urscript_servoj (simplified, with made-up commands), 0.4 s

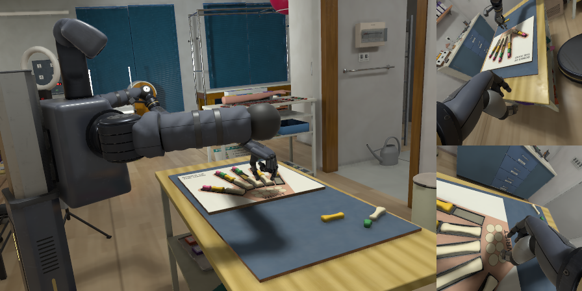R joints 92 36 -99 104 58 -101 120, 557 -196 77, 0 1 -100, 61 -80 -1, 19, tips 15 23 124, 15 71 126, 6 43 74, -10 40 66, -21 39 60. L joints 97 70 -91 76 126 -82 -70, 520 410 162, 0 0 -100, -24 97 0, 20, tips 15 -23 125, 15 -71 126, 7 -44 74, -10 -41 66, -21 -39 60. Torso joints 550. Base. Camera -249 -1002 463, 59 77 -23, 78 -62 -8
right: servoj([1.6081, 0.6200, -1.7344, 1.8136, 1.0156, -1.7578, 2.1010])
right: rq_move(203)
right: set_thumb([0.015, 0.023, 0.124])
right: set_index([0.015, 0.071, 0.126])
right: set_middle([0.006, 0.043, 0.074])
right: set_ring([-0.010, 0.040, 0.066])
right: set_little([-0.021, 0.039, 0.060])
left: servoj([1.6910, 1.2246, -1.5915, 1.3339, 2.1929, -1.4396, -1.2259])
left: rq_move(202)
left: set_thumb([0.015, -0.023, 0.125])
left: set_index([0.015, -0.071, 0.126])
left: set_middle([0.007, -0.044, 0.074])
left: set_ring([-0.010, -0.041, 0.066])
left: set_little([-0.021, -0.039, 0.060])
set_torso([0.550])
set_base([0.000, 0.000, 0.0000])

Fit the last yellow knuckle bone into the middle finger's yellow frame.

right: servoj([1.6038, 0.7940, -1.7280, 1.6962, 1.0889, -1.8692, 2.2648])
right: rq_move(205)
right: set_index([0.015, 0.071, 0.125])
right: set_middle([0.006, 0.043, 0.075])
right: set_little([-0.021, 0.039, 0.059])
left: servoj([1.6946, 1.2235, -1.5904, 1.3322, 2.1923, -1.4440, -1.2233])
left: rq_move(203)
left: set_thumb([0.015, -0.022, 0.125])
left: set_index([0.014, -0.072, 0.126])
left: set_middle([0.007, -0.043, 0.073])
left: set_ring([-0.010, -0.040, 0.065])
set_torso([0.549])
set_base([0.000, 0.000, 0.0004])
